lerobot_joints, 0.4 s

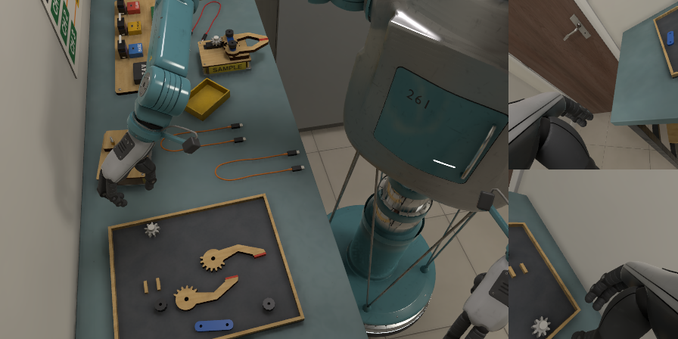R joints 93 67 -100 104 51 -62 70, 534 -386 127, 0 0 -100, 94 -34 0, 40, tips 15 19 124, 24 75 125, 6 74 125. L joints 31 35 -29 143 25 -111 49, 393 194 150, 0 0 -100, -100 0 0, 96, tips 15 12 123, 21 -106 124, 4 -106 125. Torso joints 343. Base. Camera 742 67 814, -46 -36 -81, -62 79 0
{"right_j1.pos": 92.8, "right_j2.pos": 67.0, "right_j3.pos": -99.8, "right_j4.pos": 104.0, "right_j5.pos": 50.6, "right_j6.pos": -61.7, "right_j7.pos": 70.1, "right_grip.pos": 42, "right_thumb_x.pos": 14.9, "right_thumb_y.pos": 19.2, "right_thumb_z.pos": 124.4, "right_index_x.pos": 23.8, "right_index_y.pos": 74.6, "right_index_z.pos": 125.3, "right_middle_x.pos": 6.4, "right_middle_y.pos": 74.3, "right_middle_z.pos": 125.1, "left_j1.pos": 30.5, "left_j2.pos": 35.5, "left_j3.pos": -29.3, "left_j4.pos": 142.9, "left_j5.pos": 24.7, "left_j6.pos": -110.9, "left_j7.pos": 48.9, "left_grip.pos": 100, "left_thumb_x.pos": 15.2, "left_thumb_y.pos": 12.0, "left_thumb_z.pos": 123.1, "left_index_x.pos": 21.2, "left_index_y.pos": -105.7, "left_index_z.pos": 124.2, "left_middle_x.pos": 4.1, "left_middle_y.pos": -106.2, "left_middle_z.pos": 125.3, "t1.pos": 343.4, "forward.pos": 0.0, "left.pos": 0.0, "turn_left.pos": 0.0}

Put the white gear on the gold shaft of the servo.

{"right_j1.pos": 85.9, "right_j2.pos": 61.5, "right_j3.pos": -103.6, "right_j4.pos": 99.0, "right_j5.pos": 42.9, "right_j6.pos": -52.6, "right_j7.pos": 74.7, "right_grip.pos": 42, "right_thumb_x.pos": 15.0, "right_thumb_y.pos": 19.7, "right_thumb_z.pos": 124.7, "right_index_x.pos": 23.7, "right_index_y.pos": 74.7, "right_index_z.pos": 125.2, "right_middle_x.pos": 6.3, "right_middle_y.pos": 74.0, "right_middle_z.pos": 125.6, "left_j1.pos": 30.3, "left_j2.pos": 35.6, "left_j3.pos": -29.3, "left_j4.pos": 142.8, "left_j5.pos": 24.6, "left_j6.pos": -110.6, "left_j7.pos": 48.8, "left_grip.pos": 100, "left_thumb_x.pos": 15.2, "left_thumb_y.pos": 12.0, "left_thumb_z.pos": 123.1, "left_index_x.pos": 21.2, "left_index_y.pos": -105.7, "left_index_z.pos": 124.2, "left_middle_x.pos": 4.1, "left_middle_y.pos": -106.2, "left_middle_z.pos": 125.3, "t1.pos": 344.4, "forward.pos": 0.1, "left.pos": 0.0, "turn_left.pos": 0.0}
